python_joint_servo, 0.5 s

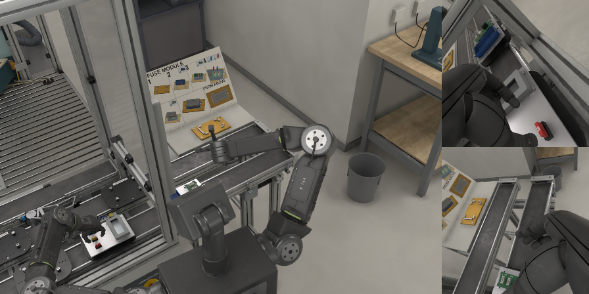R joints -24 137 41 125 -102 65 4, 526 -203 353, 75 39 -53, 17 -89 -42, 81, tips 13 -10 103, 18 89 104, 3 90 105, -11 90 102, -24 88 86. L joints 73 53 -75 78 111 -68 -68, 566 252 104, 9 2 -100, -11 99 1, 22, tips 13 -15 105, 13 -63 105, 5 -37 62, -9 -34 55, -18 -33 50. Torso joints 860. Base. Camera -570 241 1420, 68 -30 -67, -45 -89 -6
right.servo_j([-0.424, 2.396, 0.710, 2.188, -1.775, 1.141, 0.076])
right.gripper.move(0.081)
right.move_thumb(0.013, -0.010, 0.103)
right.move_index(0.018, 0.089, 0.104)
right.move_middle(0.003, 0.090, 0.105)
right.move_ring(-0.011, 0.090, 0.102)
right.move_little(-0.024, 0.088, 0.086)
left.servo_j([1.281, 0.918, -1.315, 1.354, 1.940, -1.188, -1.193])
left.gripper.move(0.022)
left.move_thumb(0.013, -0.015, 0.105)
left.move_index(0.013, -0.063, 0.105)
left.move_middle(0.005, -0.037, 0.062)
left.move_ring(-0.009, -0.034, 0.055)
left.move_little(-0.018, -0.033, 0.050)
torso.move(0.860)
base.move(0.000, 0.000, 0.000)

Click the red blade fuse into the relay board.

right.servo_j([-0.423, 2.396, 0.710, 2.189, -1.775, 1.142, 0.077])
left.servo_j([1.255, 0.887, -1.312, 1.283, 1.954, -1.203, -1.253])
left.gripper.move(0.018)
left.move_thumb(0.012, -0.018, 0.104)
left.move_index(0.012, -0.060, 0.105)
left.move_middle(0.005, -0.037, 0.063)
left.move_ring(-0.009, -0.034, 0.056)
